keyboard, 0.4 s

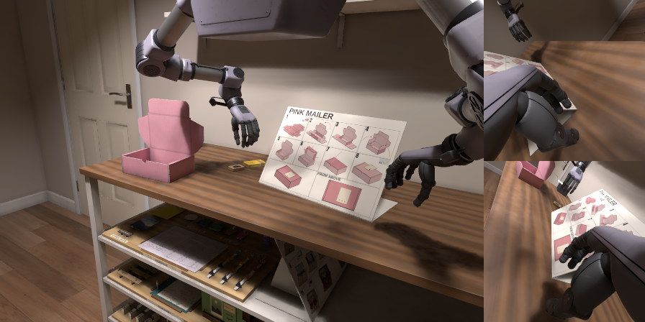R 380 279 698, -10 98 19, -43 -21 88, 58, tips 15 10 124, 24 83 125, 5 83 125, -14 83 122, -36 84 109. L 4 284 1175, 4 100 -5, -53 6 85, 32, tips 15 -23 125, 23 -70 126, 5 -71 126, -13 -71 122, -33 -71 110. Base. Camera 1217, 1 29 96, 100 -2 0

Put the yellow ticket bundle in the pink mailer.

L> d28 f31 w77 i2 e4 j1 z29 thumb 0 14 0 index 2 -15 0 middle 0 -15 0 ring -2 -15 0 little -3 -13 0
